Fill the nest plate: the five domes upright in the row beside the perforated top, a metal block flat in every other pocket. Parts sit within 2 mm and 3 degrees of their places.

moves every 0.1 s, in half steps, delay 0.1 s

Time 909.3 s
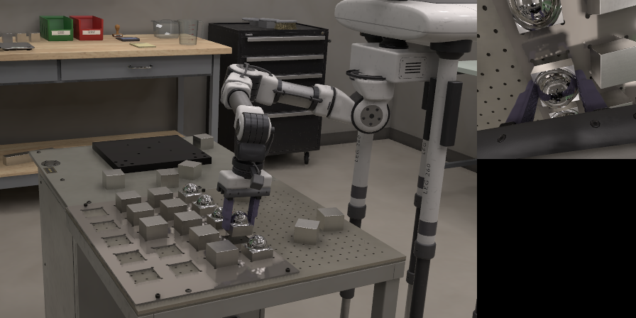C517 R506644604489599501411491456051e507579693

R502508500502502500500
R502518500
R502520500
R502514498
R506508497500500498500
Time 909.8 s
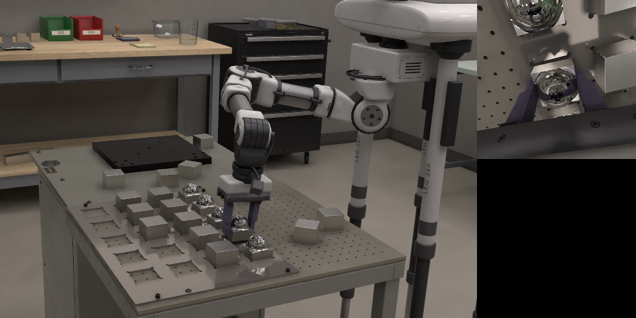C517 R506648604489599502410491456051e507580692

R508504497500500496500
R504504498497500488500
R502508500492500479516
hold
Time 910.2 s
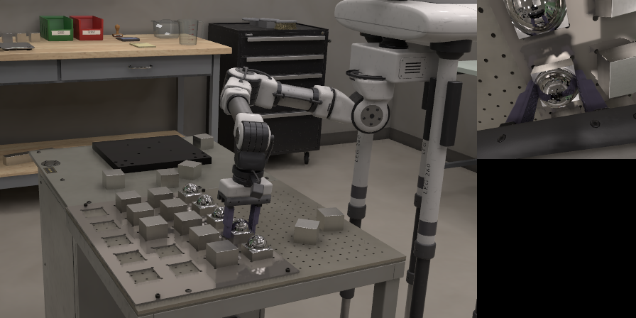C517 R507649604494600502410496456051e506583693

R502502500497500494500
hold
hold
hold
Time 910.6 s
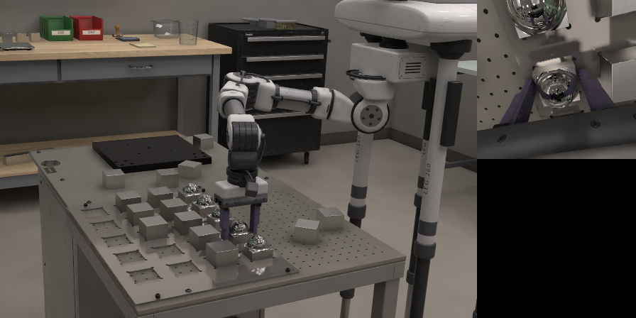C517 R507649603499600499410499456066e506584694

hold
hold
R500478500
R500452500
R502424502500502500500
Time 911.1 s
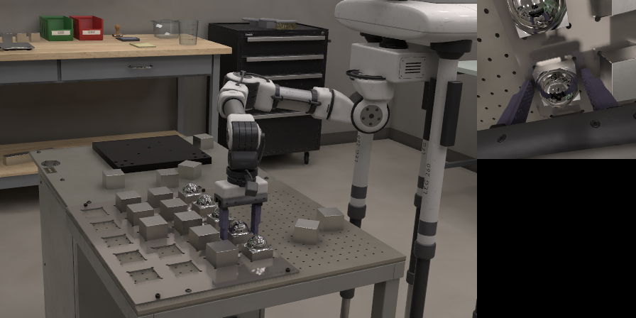C517 R507647603499600499410499456067e506582694

R511414507500504500500
R544430521500506500500
R581458537500508500500
R602482545500510500500
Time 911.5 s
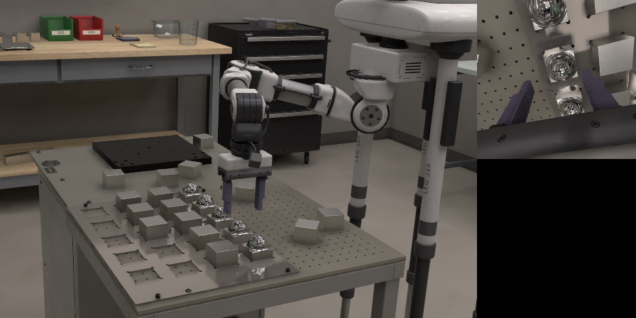C517 R513632606499600499409499459067e507574698

R608494548500512498500e503484530
R609500550500512498500e501490528
R611502550500510498500
R611506550500510500500
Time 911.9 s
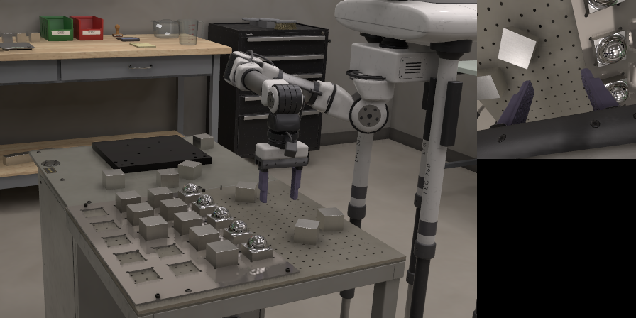C517 R535631617500600499406499467067e508571704

R610510548498510500500
R596516542500510498500
R581522535500510498500
R556526524500506498500
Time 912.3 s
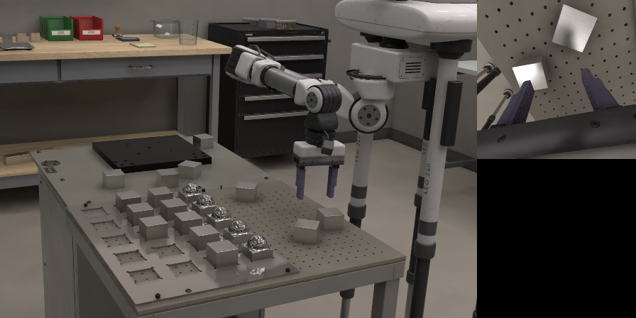C517 R556633626499600499404499473067e509567703

R533526514
R515518506500502498500
hold
hold
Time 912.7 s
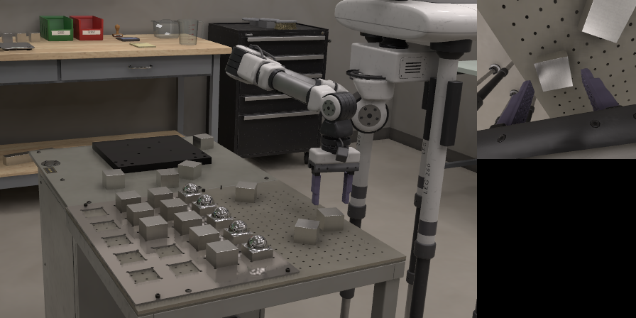C517 R562638629500600499403500476067e509568702

hold
R500514502
R502528502
R504542502
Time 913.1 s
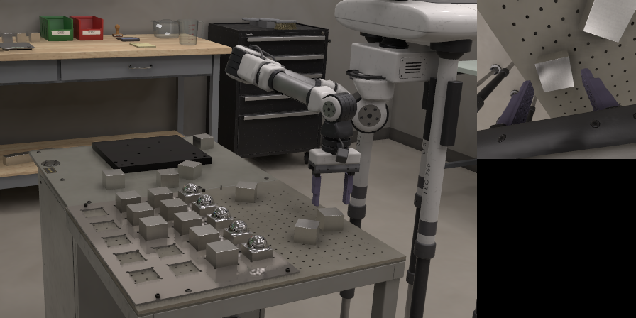C517 R562640629500600499403500476067e509569701

R502546500
R502538500
R500524500498500502475
R500514500
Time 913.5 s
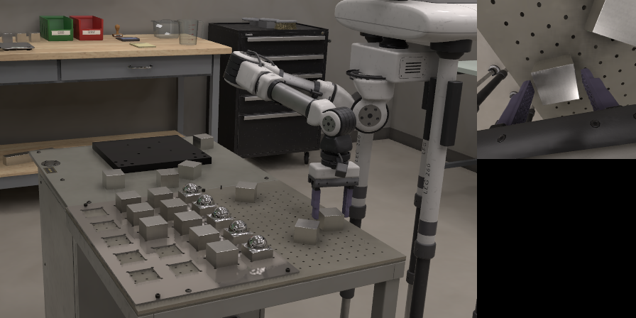C517 R562648629500600499403500476067e508572700

R500508500500500500500
hold
hold
hold
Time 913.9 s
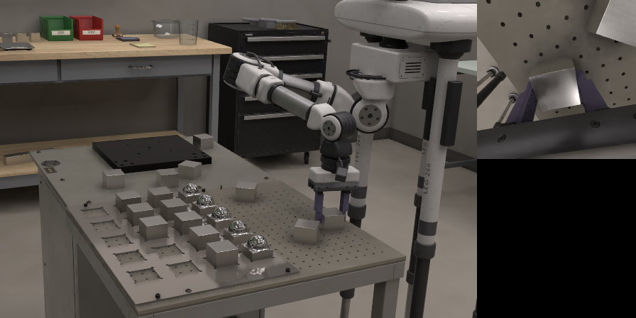C517 R562649629500600499403500476051e508572699

hold
hold
R496482500
R490460497
R471442489500498502500
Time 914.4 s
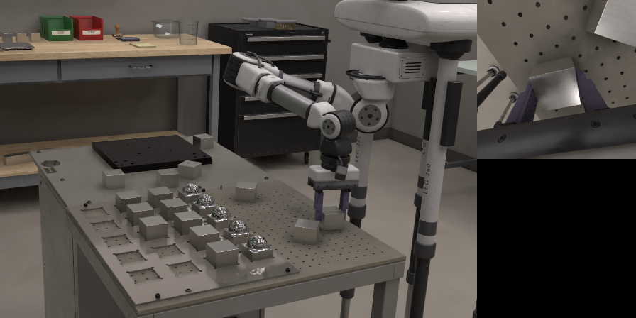C517 R561644629500600499403499476051e508571701

R450436481502494502500
R427442472502492504500
R413454465502492504500
R406468462504494504500
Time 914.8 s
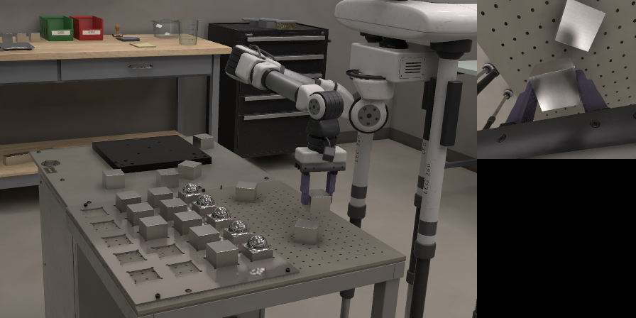C517 R548634624498600499404498471051e509568704

R402480459504494504500
R400488459502492504500
R398494459502492504500
R400496457502492504500
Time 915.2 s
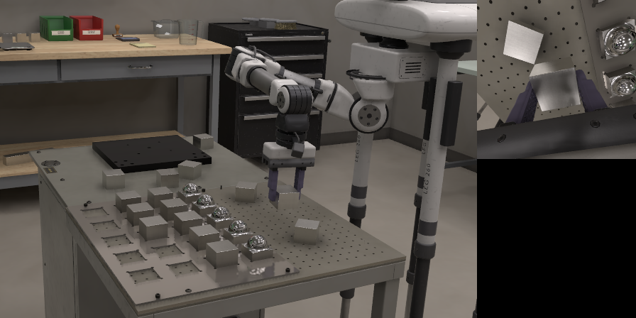C517 R528631615496600501406496466051e509569702

R400498457502492504500
R400500457501492506500
R398500459501492506500
R400500459502492504500
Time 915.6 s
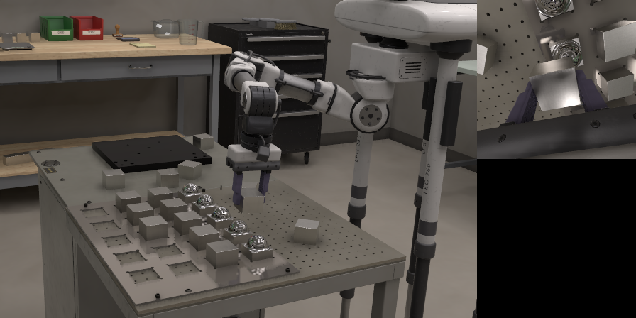C517 R507631606492600502408494461051e508572695

R402500459502492504500
R415502463502494504500
R433500471502496504500
R454500481500496504500
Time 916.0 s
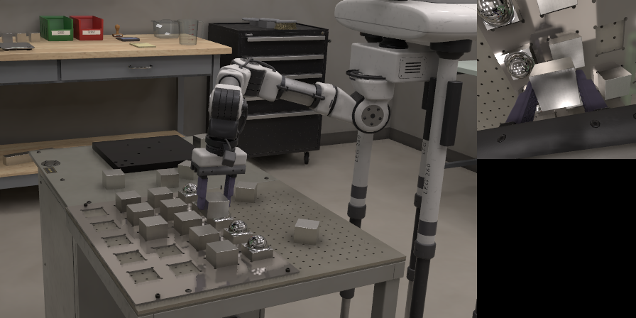C517 R488630598490599503410492456051e509575686

R471498487
hold
hold
hold
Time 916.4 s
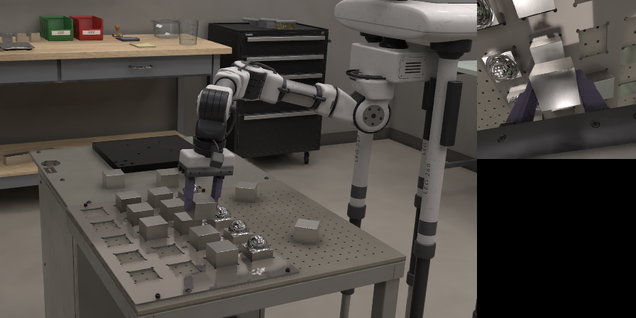C517 R485630597489599502411491456051e509575684

R500498500
hold
B504505500
B510513500
B517523499
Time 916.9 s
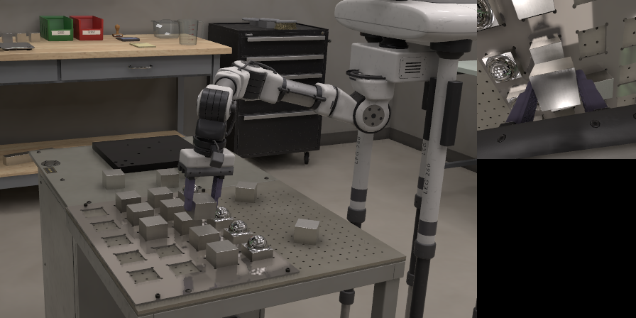C517 R485630595489599501411491456051e509575682

R500502496502500500500 B523531499
B527536499
B528537500
B527535499
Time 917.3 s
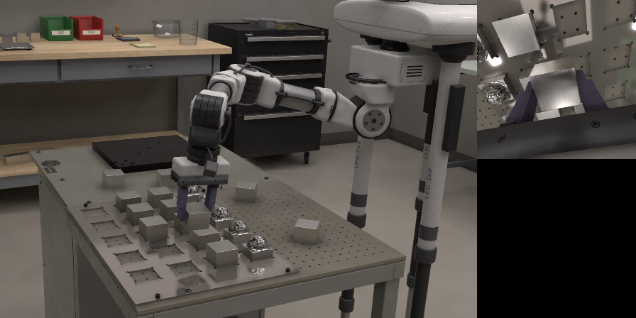C517 R481631578489599502411491456051e506575665

B524531499
B519525499
B512516500
R500496502
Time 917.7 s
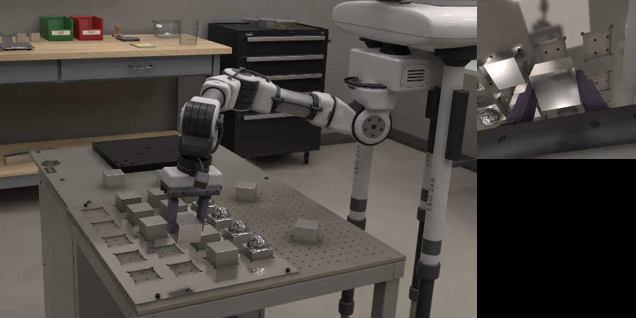C517 R479631564489599503411491456051e503575652

hold
hold
hold
hold
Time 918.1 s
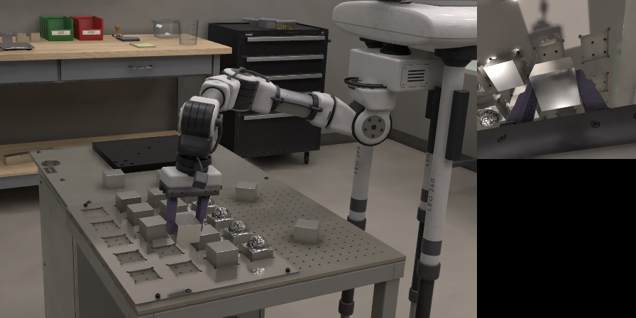C517 R478630565489599502411491456051e503575652

hold
hold
R500522498498500500500
R500548496
R500562498
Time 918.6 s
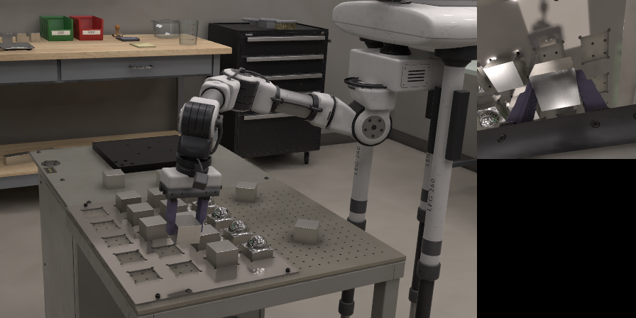C517 R479635564489599502411491456051e503578652

R500556498498500500500
R502540498
R500524500
R502514498
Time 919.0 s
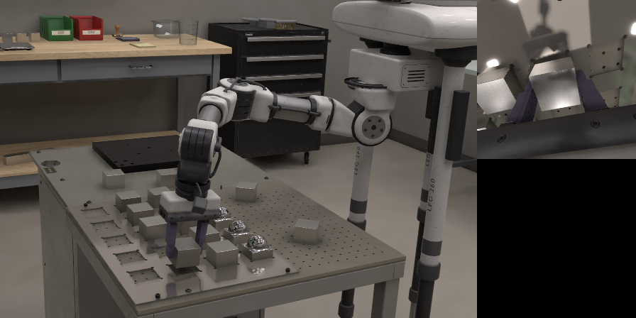C517 R478645564489599501411491456051e502582652

R502512498
R506506499500500498500
R508502497498500496500
R506504499495500487500
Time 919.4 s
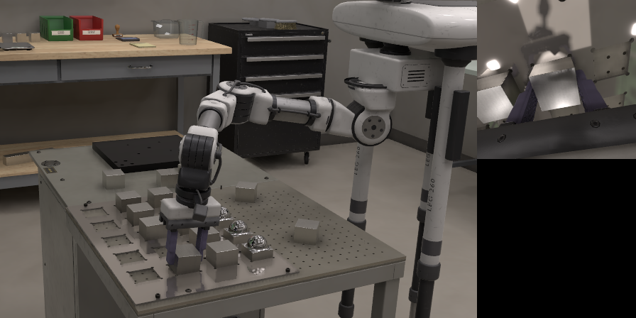C517 R479647564490599501411492456051e501583652

R502508498492500479515
R500508498494500483500
hold
hold
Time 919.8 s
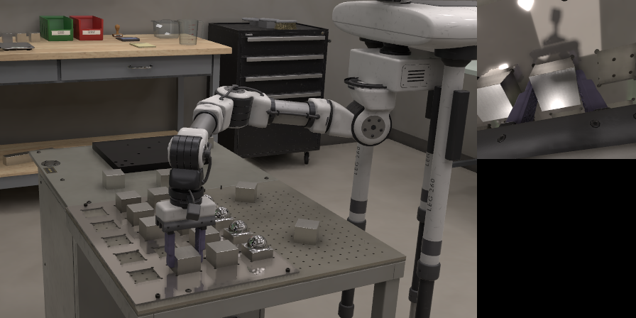C517 R479648564500600498410499456051e501586653

hold
hold
hold
hold
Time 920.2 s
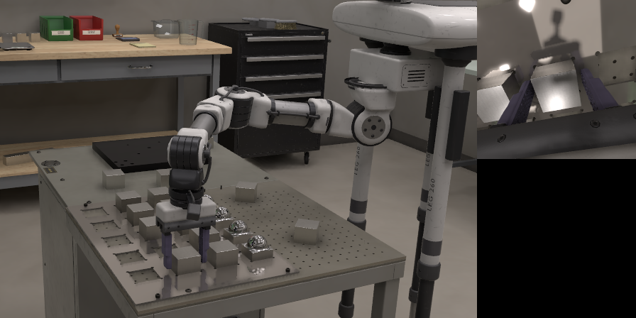C517 R479648563500600497410499456066e501586653

hold
hold
R500480500
R500458502
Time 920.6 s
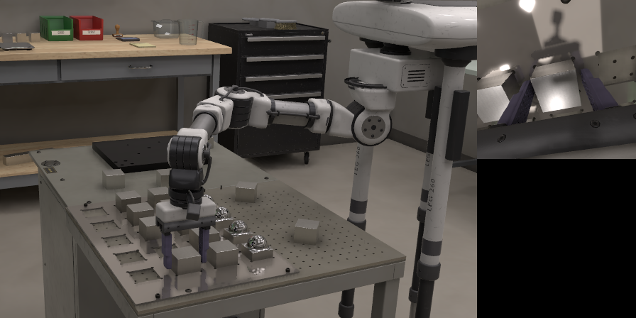C517 R479645564500600497410499456066e501586653

R505432507500504500500
R517424514500510500500
R545438531500518500500
R572462546500524500500
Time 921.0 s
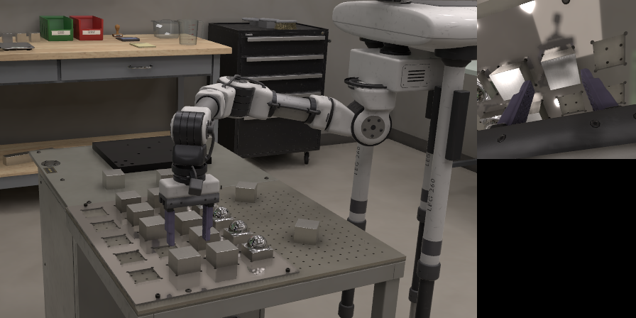C517 R484633567500600497407499462066e501578657

R586484558500526500500
R590494560500526500500
R592500562500526498500
R594500562500528498500
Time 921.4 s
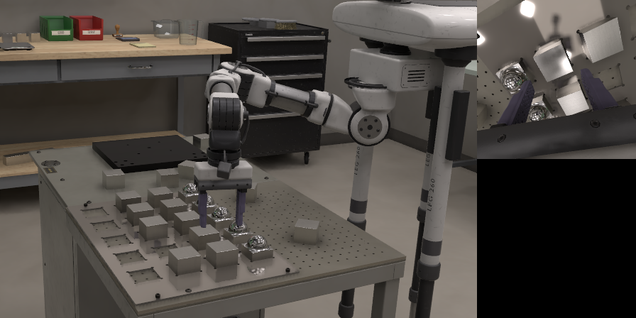C517 R502631579499600497402499480066e501573671

R594500560500528498500
R594502560500528498500
R592502560500526498500
R592506562500526498500e506498541
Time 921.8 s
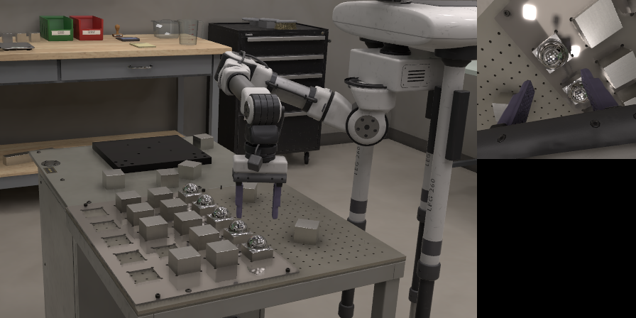C517 R523632594499600498400499502066e503568682

R592508560500528498500e500514534
R590510560500528498500e503508530
R581514553500524498500e506496523
R568516543500520498500e507492513
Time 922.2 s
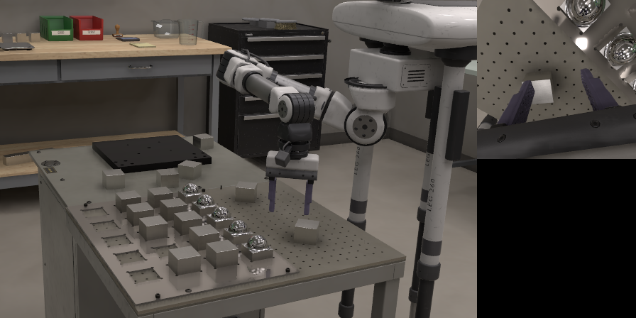C517 R539634604499600498402500519066e504568688

R547520529500514498500
R526520517500508498500
R511514507
hold
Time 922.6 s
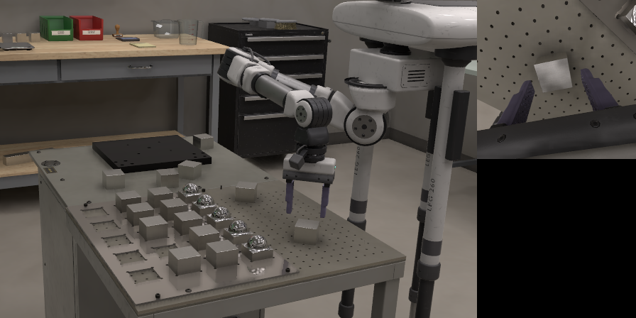C517 R546638609500600498403501526066e504568690

hold
hold
R504512498502502500500
R506528499
R506542499
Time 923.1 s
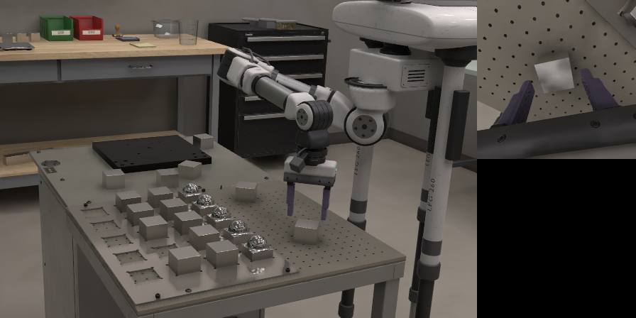C517 R546642609500600499404500526066e504568688

R504546500500502500500
R502538500
R500524500500500500475
R500514500
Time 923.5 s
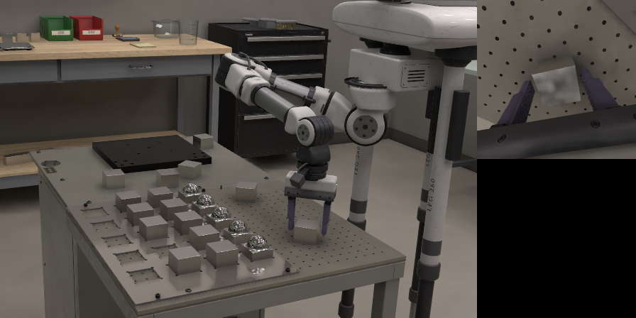C517 R547648609500600499404500527066e502571686

R500508500
hold
hold
hold
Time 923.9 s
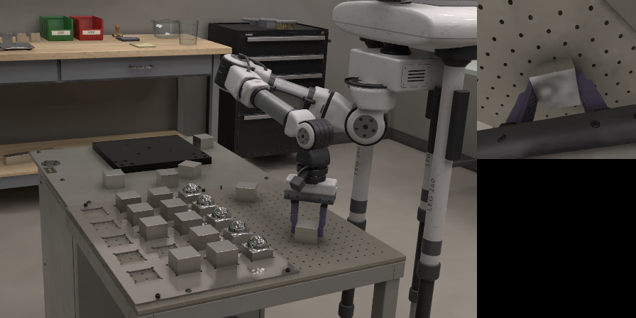C517 R547649609500600499404500527051e502572685

hold
R496482500
R488460499
R467442492500492502500
R445436486502482504500
R422444478504476504500
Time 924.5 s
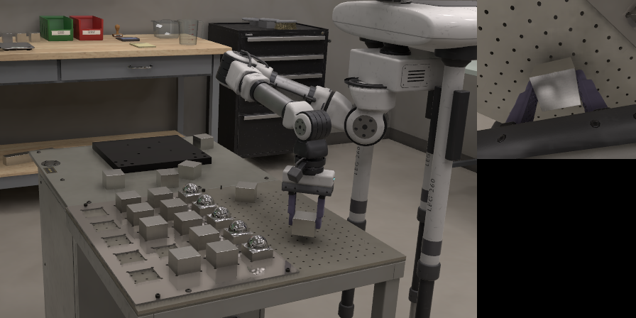C517 R540639607499600499402499521050e504568689

R404458472504474502500
R397472471504474502500
R393482470504474504500
R393490468501474506500
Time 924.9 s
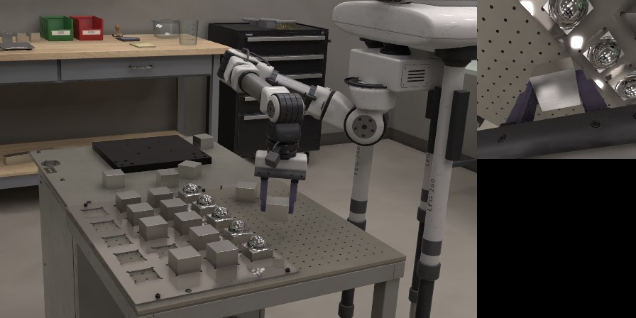C517 R523633602497600501400497505050e504569689

R393494468502472504500
R393496468504472504500
R393498468504474504500e489522467
R393502466502474504500
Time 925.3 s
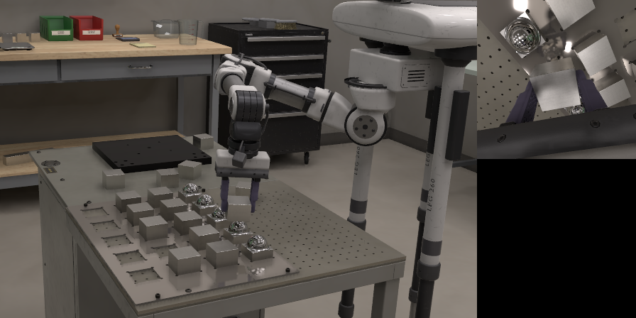C517 R501631595494600502401495485050e502573683

R393508466502474504500
R395516467503472506500
R401528469503474506500
R422540476502478504500
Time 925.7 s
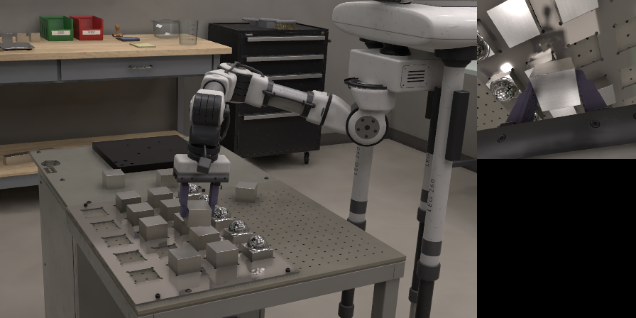C517 R476634588491600502407492464050e500578674

R448546482500482504500
R473540489500488504500
R490528495
R498512498
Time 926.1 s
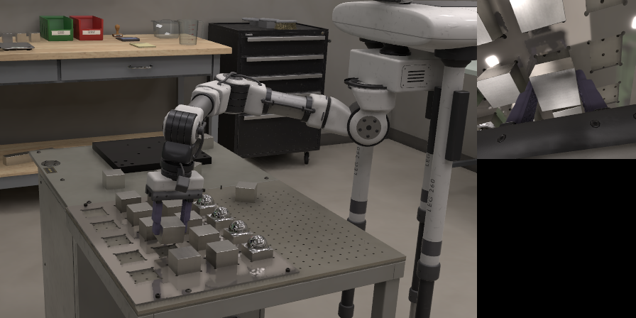C517 R469642585489599502411491456050e499583671

hold
hold
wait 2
R500508498500500498500
R500516498
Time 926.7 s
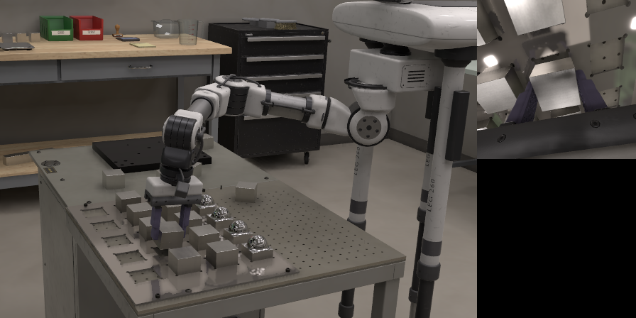C517 R469643585489599502411491456050e499583671

R500518498
R502512498
R506508497500500498500
R508504497498500496500
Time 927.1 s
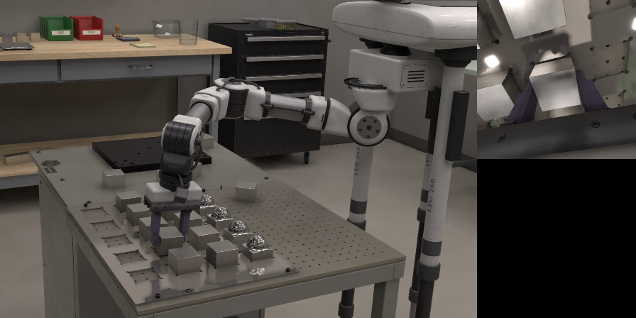C517 R469647584490599502410492456050e499585670

R504504498495498487500
R500508500492498481516
R502506500494500483500
R502502500
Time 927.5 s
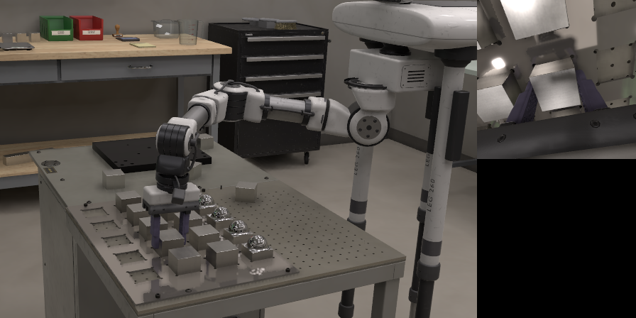C517 R469648585499600498410498456051e498588671

hold
hold
hold
hold
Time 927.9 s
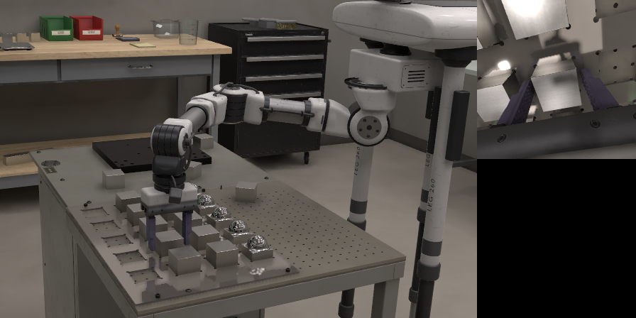C517 R469648584500600498410499456066e498588671

R500500500
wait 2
R500480500
R500456504
R500434518
R500428540500498500500
